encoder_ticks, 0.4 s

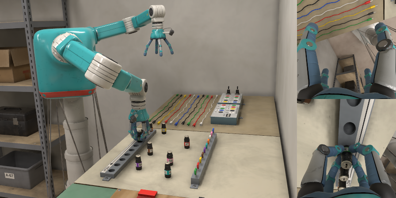R joints 41 74 -71 128 62 -72 -49, 294 -323 36, -2 -1 -100, -43 90 0, 17, tips 0 -15 122, 15 0 122, 0 15 122, -15 0 122. L joints 94 41 -64 90 -80 101 -19, 459 108 341, 0 0 -100, 0 -100 0, 126, tips 0 73 123, 73 0 123, 0 -73 123, -73 0 123. Torso joints 517. Base. Camera 185 -1582 498, 12 97 -23, 99 -13 -5
2511,2889,1237,3509,2756,1230,1496,17,0,-15,122,15,0,122,0,15,122,-15,0,122,3115,2514,1321,3077,1138,3201,1827,126,0,73,123,73,0,123,0,-73,123,-73,0,123,517,0,0,2048

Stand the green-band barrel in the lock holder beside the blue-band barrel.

2504,2884,1233,3500,2746,1236,1494,13,0,-14,122,14,0,122,0,15,122,-14,0,122,3115,2513,1321,3076,1138,3201,1827,126,0,73,123,73,0,123,0,-73,123,-73,0,123,517,0,0,2048
